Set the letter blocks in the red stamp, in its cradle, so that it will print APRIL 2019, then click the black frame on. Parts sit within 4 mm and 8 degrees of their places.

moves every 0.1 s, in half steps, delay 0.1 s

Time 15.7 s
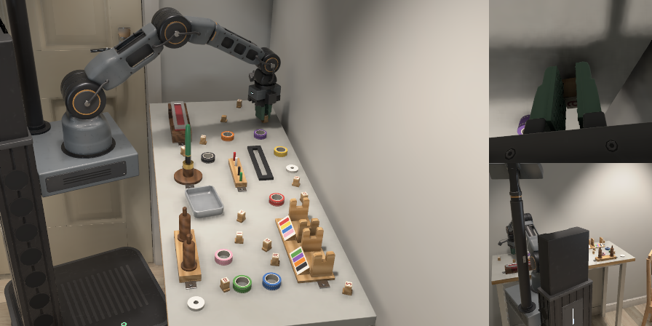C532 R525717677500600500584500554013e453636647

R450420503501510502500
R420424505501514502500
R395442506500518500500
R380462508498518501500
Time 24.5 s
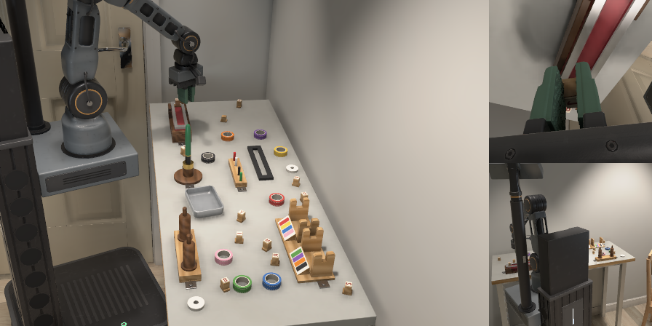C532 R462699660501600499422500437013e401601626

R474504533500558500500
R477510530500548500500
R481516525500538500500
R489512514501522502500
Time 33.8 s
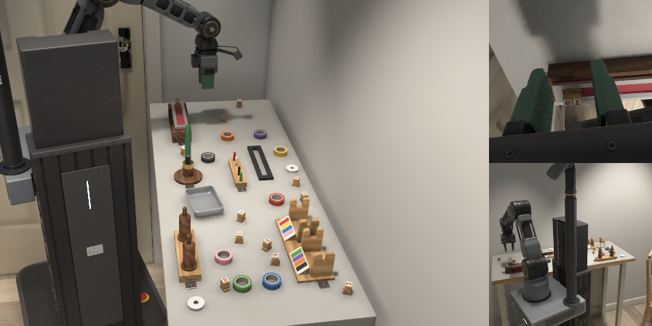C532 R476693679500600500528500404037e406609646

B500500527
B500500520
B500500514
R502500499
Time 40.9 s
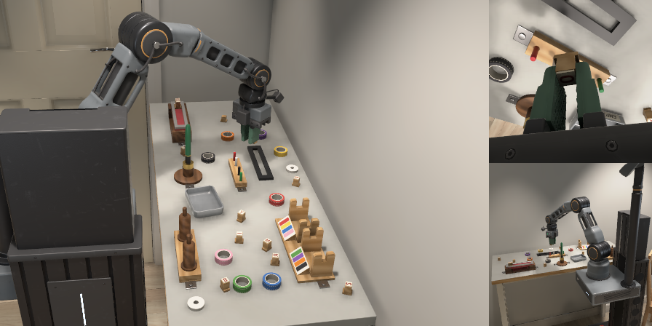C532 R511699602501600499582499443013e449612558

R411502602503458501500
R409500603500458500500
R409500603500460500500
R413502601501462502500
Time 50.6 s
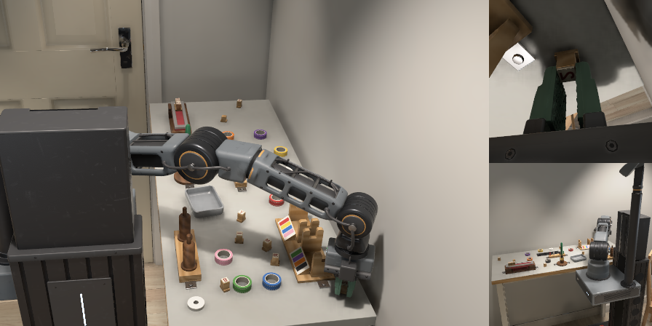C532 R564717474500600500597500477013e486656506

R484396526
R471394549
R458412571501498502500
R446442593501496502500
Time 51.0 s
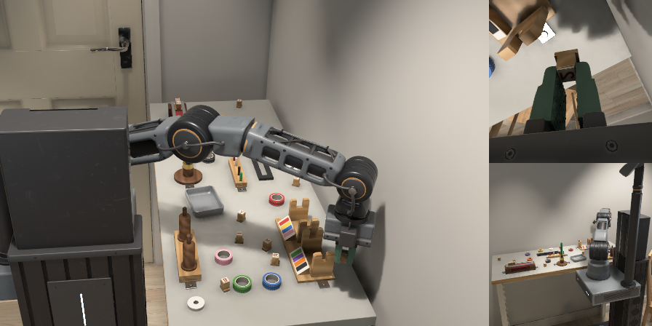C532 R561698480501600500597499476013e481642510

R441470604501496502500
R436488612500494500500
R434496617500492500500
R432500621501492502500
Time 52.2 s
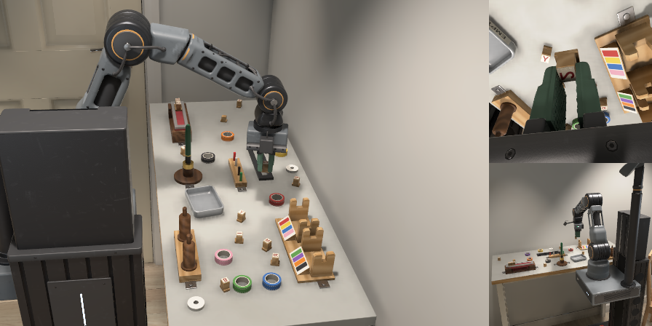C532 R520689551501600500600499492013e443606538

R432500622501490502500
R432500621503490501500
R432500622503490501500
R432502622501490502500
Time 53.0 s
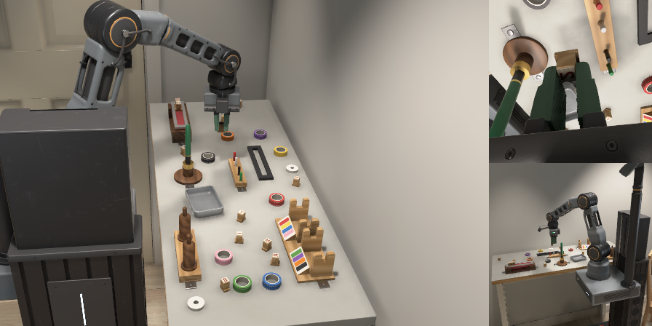C532 R491689601501600500600499506013e434604550

R432502622501492502500
R431504623501492502500
R432506625501492502500
R433510624503492501500
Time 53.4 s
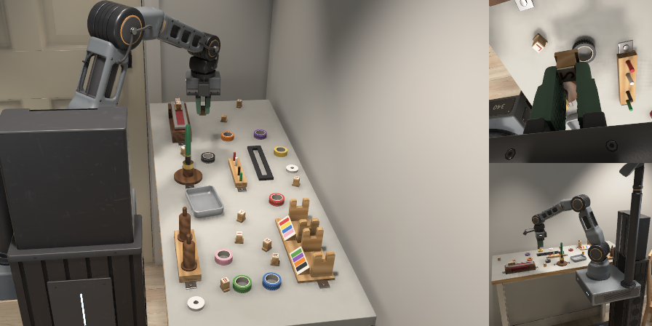C532 R477690626500600500599500512013e434608561

R433516620502494499500
R435526614502496499500
R443536603501496502500
R462544571501498502500
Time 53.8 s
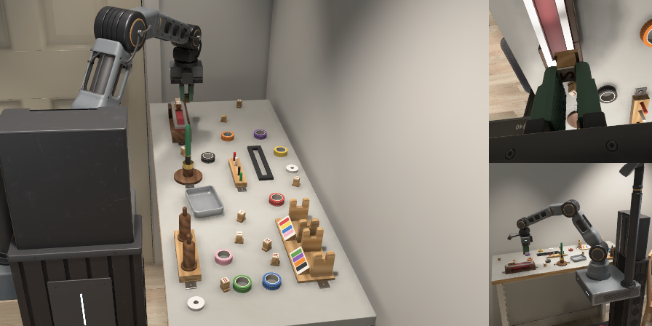C532 R463692651501600500599499517013e433616576

R482542539
R494526514
R498510505
hold
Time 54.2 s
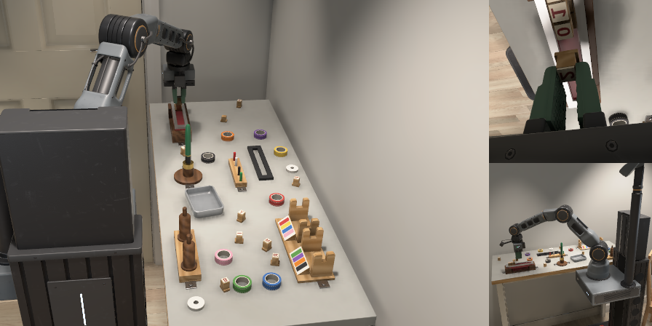C532 R458700661500600500598500517013e432622585

hold
R502508504
R501516506
R500522504
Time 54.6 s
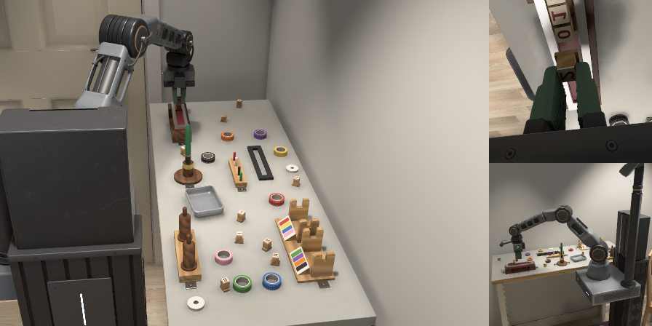C532 R458701661500600501598500517013e433622585

R499520503
R499518503
R499516503
R501512502
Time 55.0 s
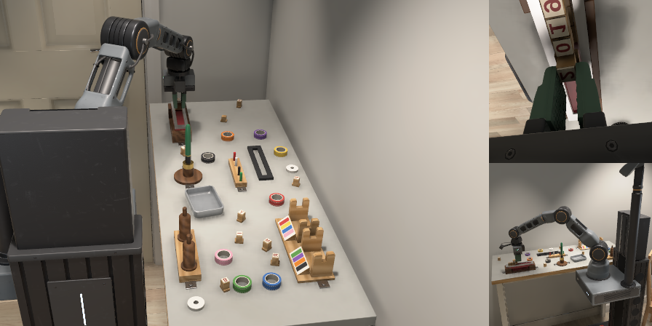C532 R458705662500600501598500517013e433624587

R501508502
R501508502
R498508501
R500506500
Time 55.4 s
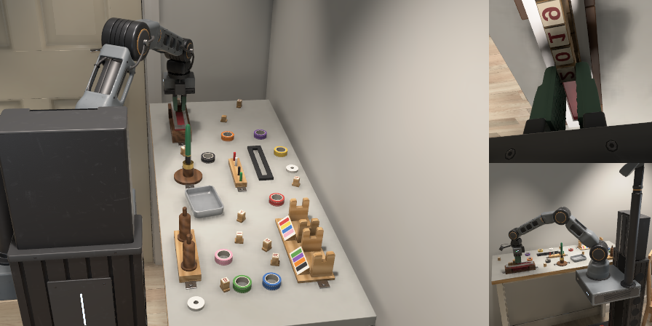C532 R458707662500600501598500517013e433625588

hold
hold
R500500500500500500512
hold
hold
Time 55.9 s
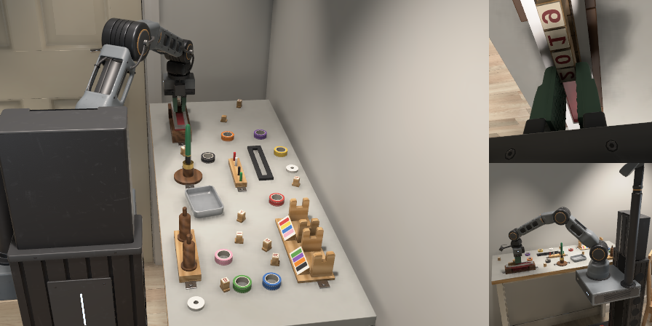C532 R458708662500600501598500517013e433625588

hold
hold
hold
R503490501
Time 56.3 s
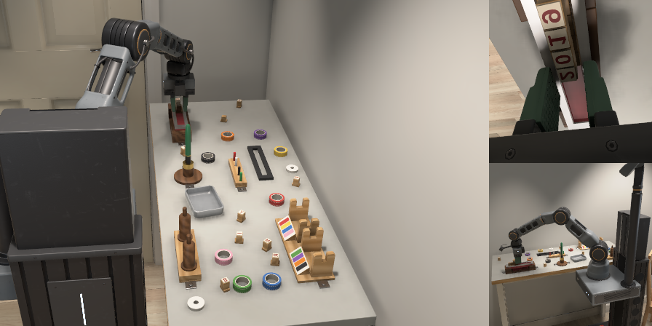C532 R458708662500600501598500517025e433625588

R508474503500504500500
R533466508500520500500
R573476519500544500500
R604492528498550501512
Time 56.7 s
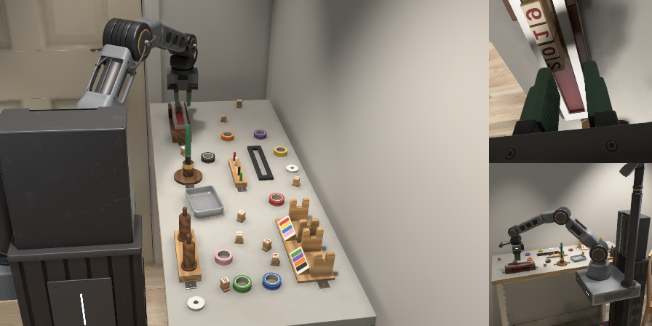C532 R462703663500600501600500507025e434625587

R615504531498542501500
R607518528499526498500
R593540524
R565554518
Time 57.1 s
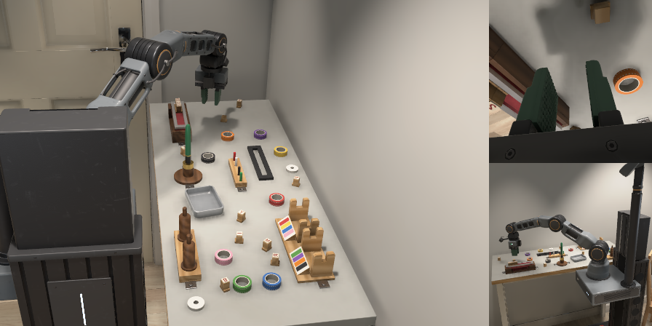C532 R485704669500600500598500481034e446639594

R535552511
R512536505502500499500
hold
R500504500
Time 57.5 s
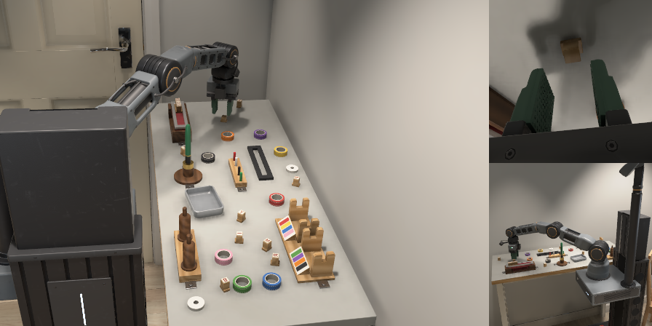C532 R492714671500600500598500481037e451652598

hold
hold
R502516499500500500488
R506530499
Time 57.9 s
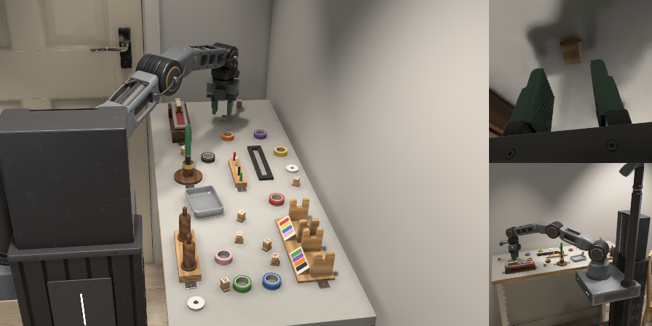C532 R492714671500600500598500481037e451652598

R506534499
R502528499
hold
R500506500
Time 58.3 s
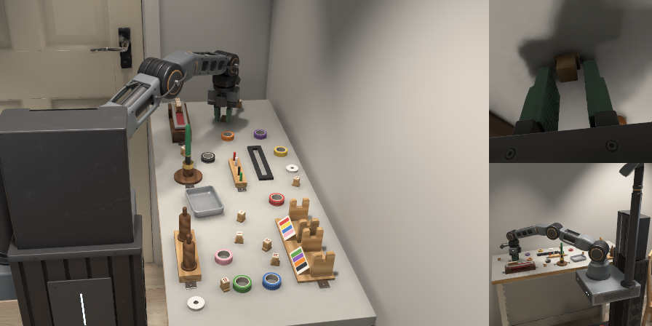C532 R493721671500600500598500481025e452654599

hold
R500500500500500500474
hold
hold
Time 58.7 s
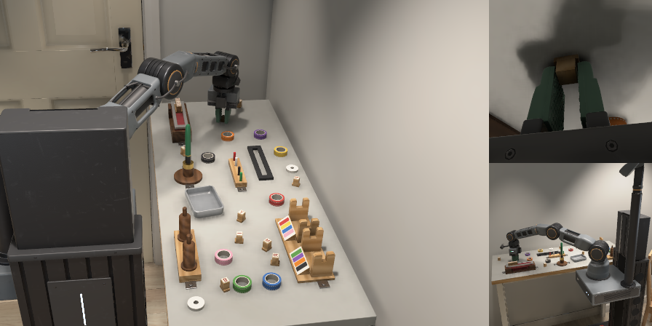C532 R493721671500600500598500481014e452654599

hold
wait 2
R500480500
R497460499
R487432496
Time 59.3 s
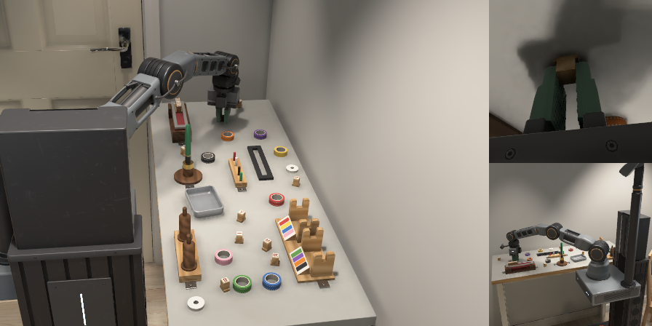C532 R493720671500600500598500481013e452654599

R473418491
R451420483
R429438471498498501500
R410462465498488501500
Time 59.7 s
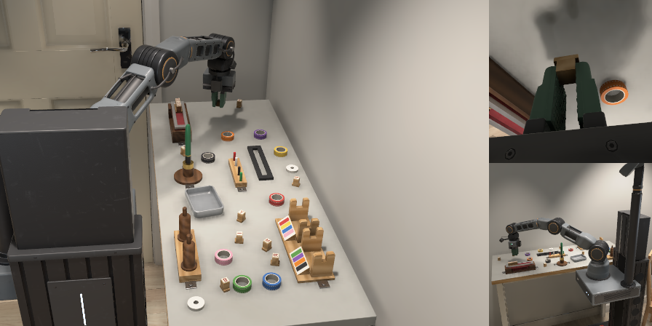C532 R487704669500600500598500481013e448642595

R402484463500476500500
R402498463500460500500
R413504466500452500500
R438512476499460503500
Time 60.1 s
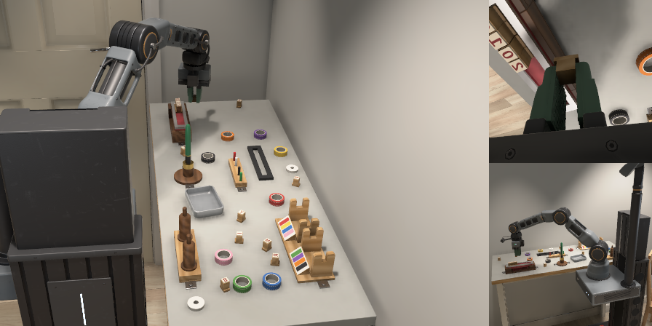C532 R468699661501600501600499497013e437625586

R463516485499476503500
R484512495
R495504498
R500500500500500500500
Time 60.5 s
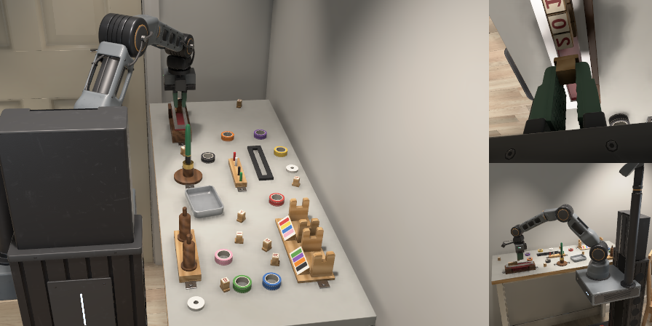C532 R458702658500600500598500518013e433621584

hold
hold
R500508500
R502516499
R502522499
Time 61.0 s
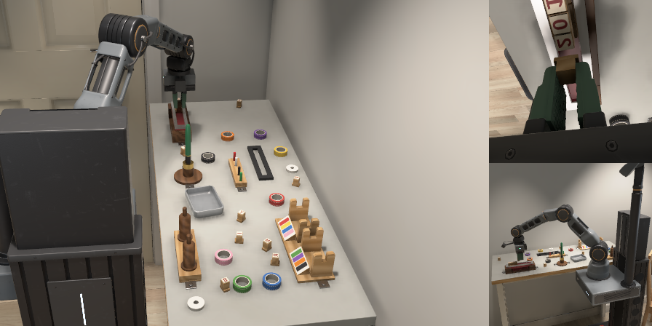C532 R458703658500600500598500518013e433621584

R501522502
R500520500
R501516502
R501510502
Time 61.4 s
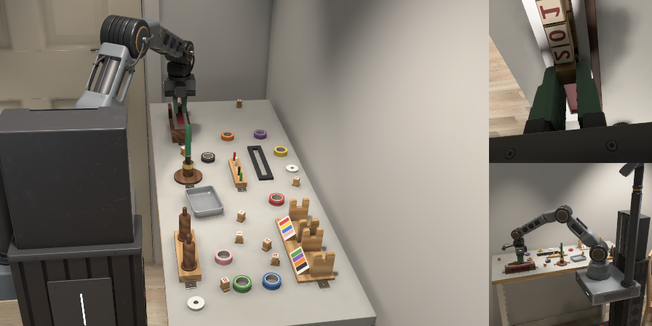C532 R458707658500600500598500518013e433623585

R499508503
R498508501
R498508501
R500506500
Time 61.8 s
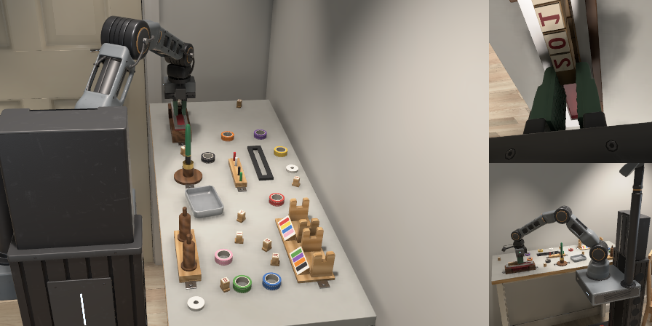C532 R458709658500600500598500518013e433623586

hold
hold
R500500500500500500512
hold
hold
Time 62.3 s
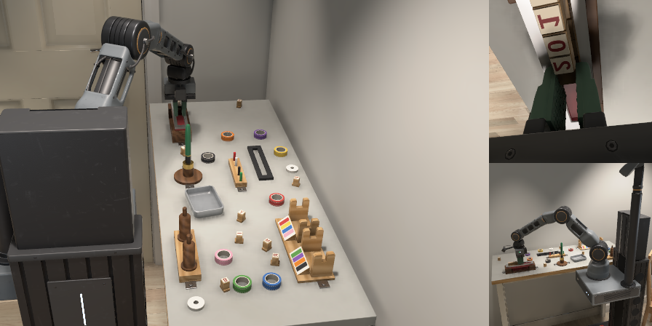C532 R458710658500600500598500518013e434624586

hold
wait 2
R500496500
R500480500
R502464495500504500500
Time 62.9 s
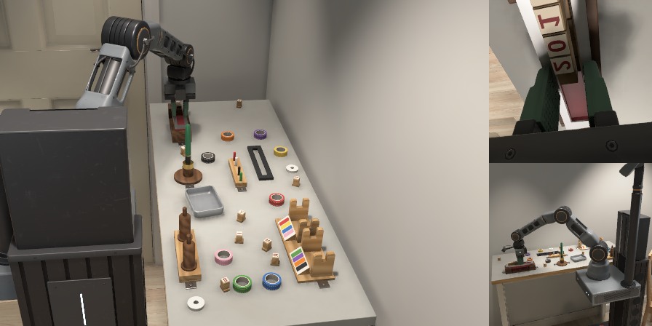C532 R458710658500600500598500518025e433624586

R507462461500522500500
R514472426500544500512
R518484403500564500500
R519494396500574500500
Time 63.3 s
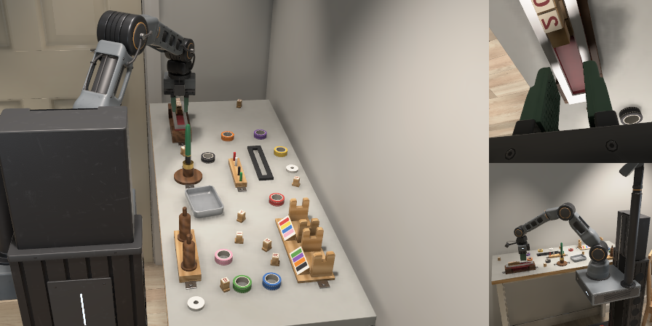C532 R460703650500600501600500502025e433617579

R519504396498578501500
R518512399498578501500
R517530410497572499500
R513546424497562499500
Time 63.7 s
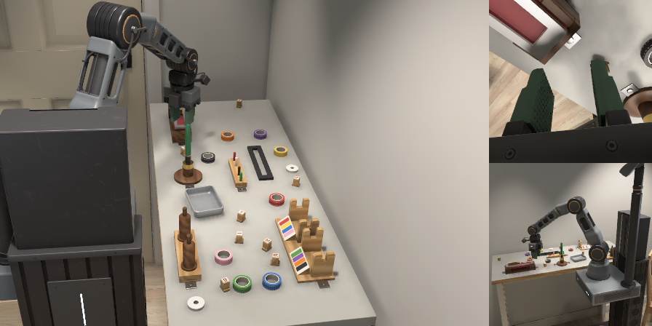C532 R463703629500600501586501449037e431609565

R507550452498544501500
R503542480500526500500
R503524496
hold
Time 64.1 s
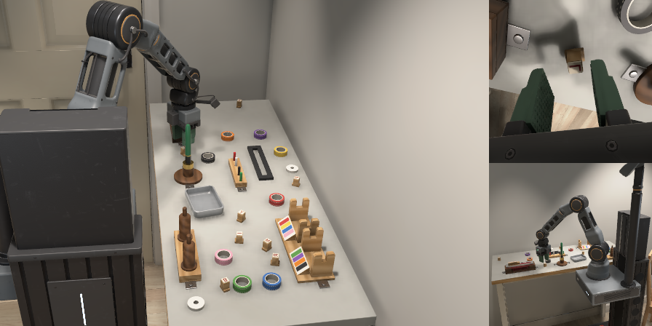C532 R465713618500600500564500423037e433608562

R500500500500500500500
hold
R501502502500500500488
R509514504
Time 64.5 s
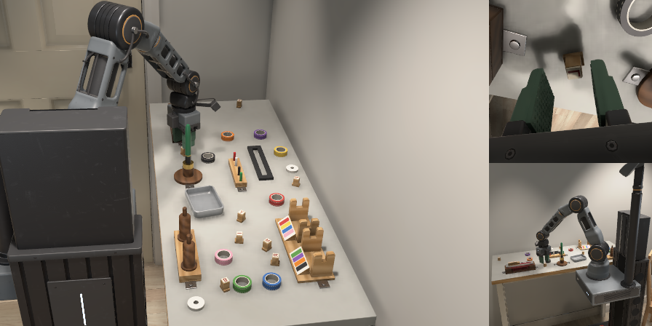C532 R465714618500600500563500422037e433608563

R517526507
R514532506
R508528503
hold
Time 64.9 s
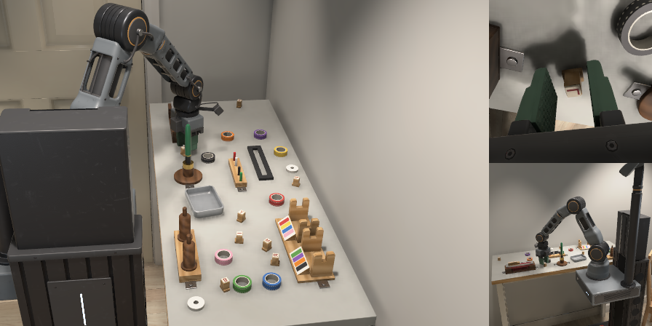C532 R468718619500600500563500422027e436611566

R501504502
hold
R500500500500500500474
hold
hold
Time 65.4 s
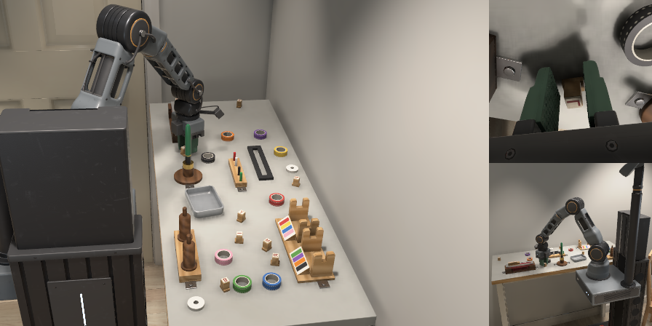C532 R468720619500600500563500422025e436611567

hold
hold
hold
hold
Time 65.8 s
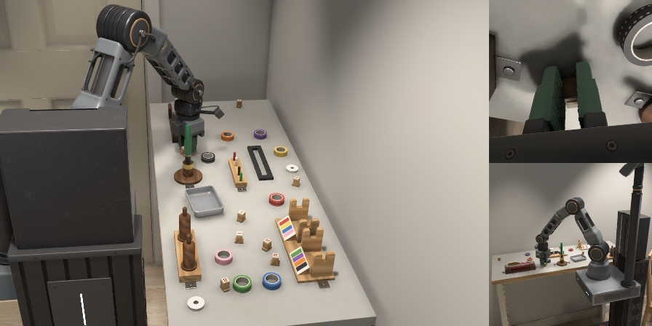C532 R468720619500600500563500422014e436611567

hold
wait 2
R498478501500514500500
R499454503500530500500
R497438508500548500500
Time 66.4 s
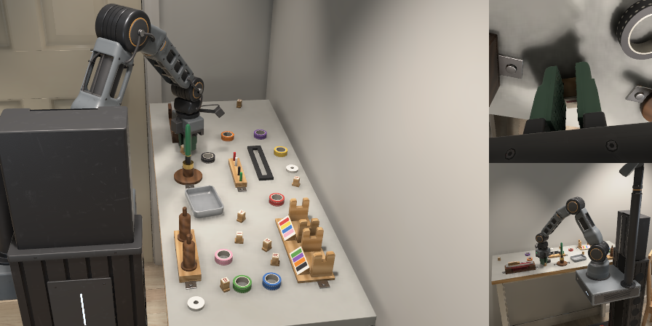C532 R468717619500600500557500418013e436611567

R497438515500564500500
R492444524500572500500
R491452531500572500500
R491462539498572501500
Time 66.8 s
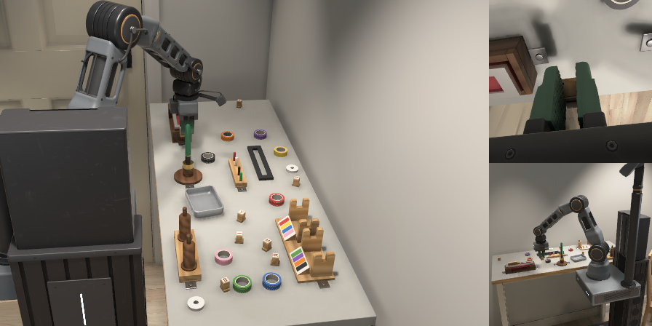C532 R467705623500600500515500401013e432608562

R490472541500572500500
R489482544500572500500
R488488547501570502500
R487494549501570502500
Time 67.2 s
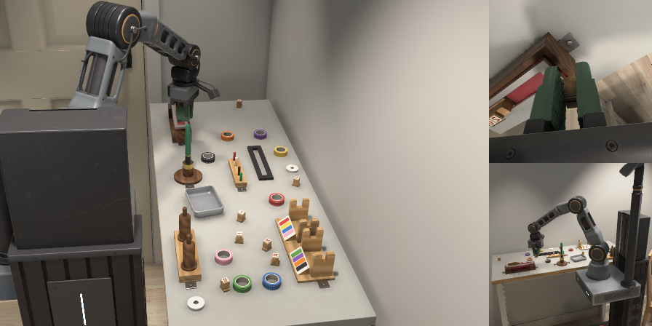C532 R465699632500600500463500407013e432609565

R487498549500570500500
R486500552500570500500
R487502554502572499500
R486504556502570499500
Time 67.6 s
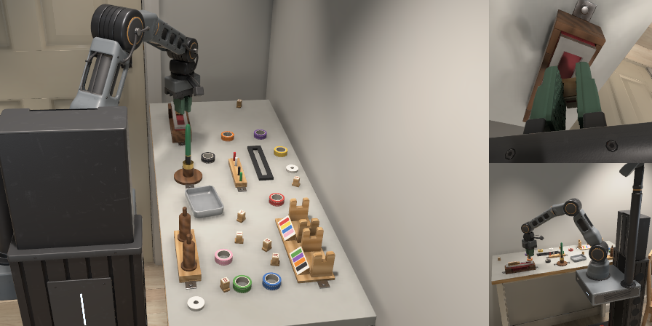C532 R462699644500600500418500442013e432613573

R484504556500566500500
R485512550500556500500
R491516539500542500500
R495512521500524500500
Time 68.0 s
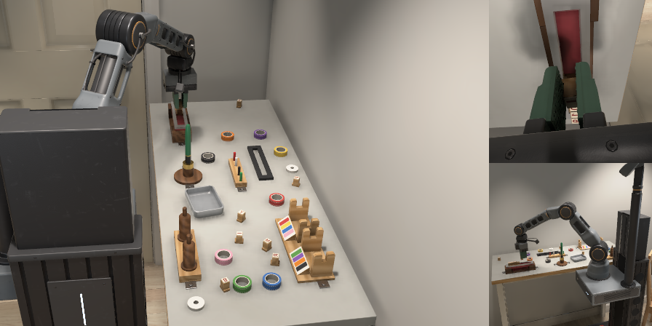C532 R459701653500600500403500476013e432618579

hold
R500500500
hold
hold
R501500497
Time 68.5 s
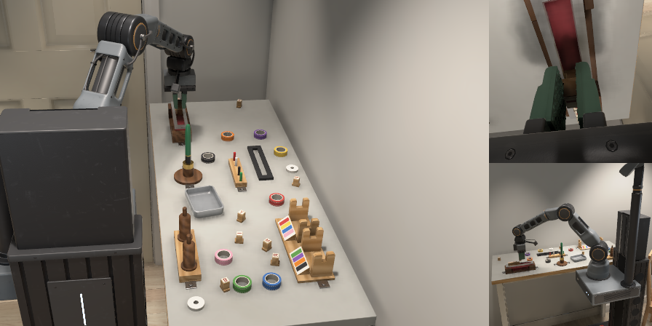C532 R459702655500600500401500483013e433620582

R504502494500498500500
R502506495
R501512497
R500518500
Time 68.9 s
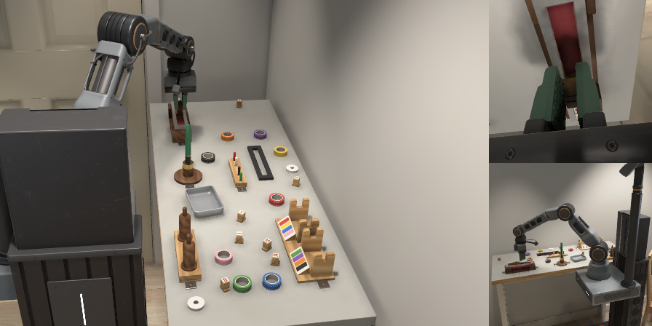C532 R459703654500600500402500482013e433619581

R500522500
R501520502
R499516503
R499512503
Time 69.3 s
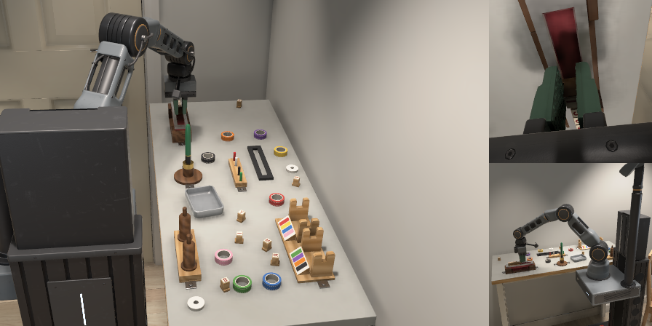C532 R459707655500600500402500482013e433621583

R500510500
R500508500
R500506500
R500504500
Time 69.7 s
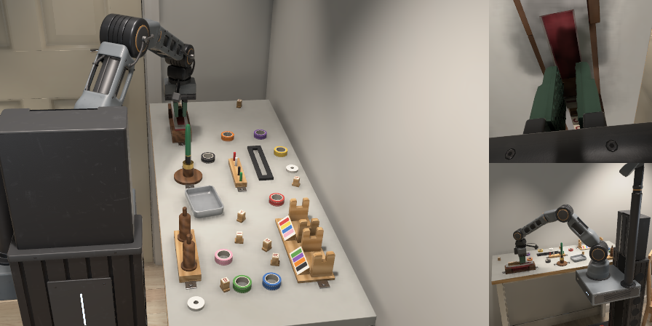C532 R459709655500600500402500482013e433621584

R500502500
hold
hold
R500500500500500500512
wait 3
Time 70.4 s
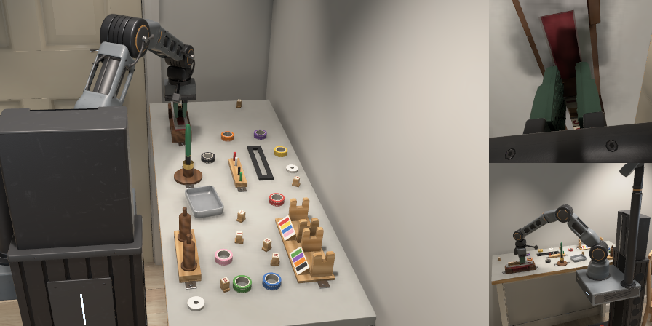C532 R459709655500600500402500482013e433622584

hold
hold
R500488500
R500468500
